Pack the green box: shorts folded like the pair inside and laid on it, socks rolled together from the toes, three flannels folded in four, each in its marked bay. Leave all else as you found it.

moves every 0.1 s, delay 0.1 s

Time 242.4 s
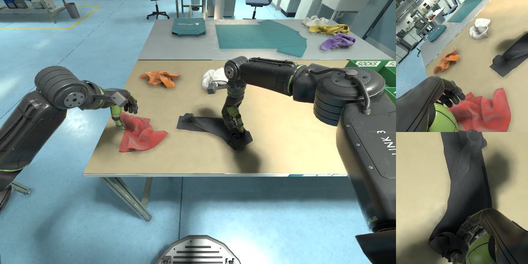C550 R538620354540567438463574556025t515527624i521567625m504568625r488568622l472570609e570549312 L444595345501600505477505403054t515488624i521419625m504419625r487418622l472416609e387585275 E500550

R496488507501500500500t500498500i500502500m500502500r500502500l500502500
R503488501505500503500
R510488495510500506500t500496500i500504500m500503500r500504500l500504500e537480491
R515487491512501508500e546478487
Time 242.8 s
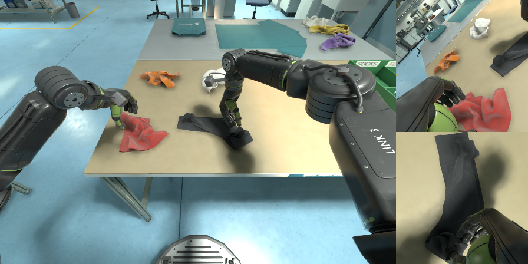C550 R536615358540568438463573557027t515526624i521568625m504569625r488569622l472571609e569547312 L445595345501600505477505403054t515488624i521419625m504419625r487418622l472416609e388585275 E500550

R514487489512501509500t500496500i500504500m500504500r500504500l500504500e545483484
R513488489512500508500t500497500e543491482
R513488490513500508500t500496500i500504500m500504500r500504500l500504500e541493480
R513488491512500508500e538493478
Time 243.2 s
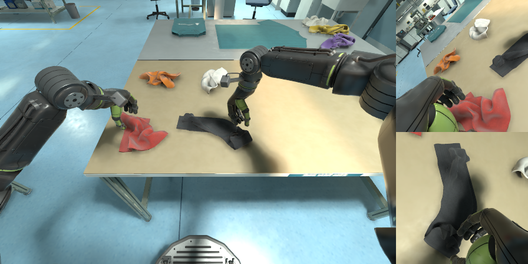C550 R541610355530583454455555570036t515521624i521573625m504573625r487573622l472575609e588540305 L444595345501600505477505403054t515488624i521419625m504419625r487418622l472416609e387585275 E500550

R514488490512500508500t500496500i500503500m500504500r500504500l500504500e535494477
R513488490512500508500r500502500
R513488490512500508500t500496500i500504500m500504500r500503500l500503500
R513488491512500509500i500503500
